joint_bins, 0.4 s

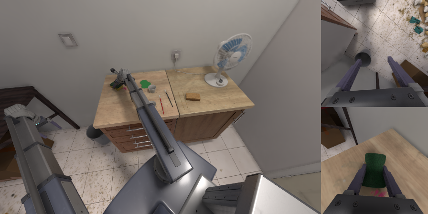R joints 22 115 115 26 -55 140, 795 -374 893, 67 12 -74, 17 -99 0, 47. L joints 0 157 186 0 -90 0, 793 170 830, 0 0 -100, 0 100 0, 80. Torso joints 579. Camera 10 -58 1524, 41 -47 -78, -76 -65 0

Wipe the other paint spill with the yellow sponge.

135 119 119 147 143 114 145 128 128 128 128 128 128 255 128
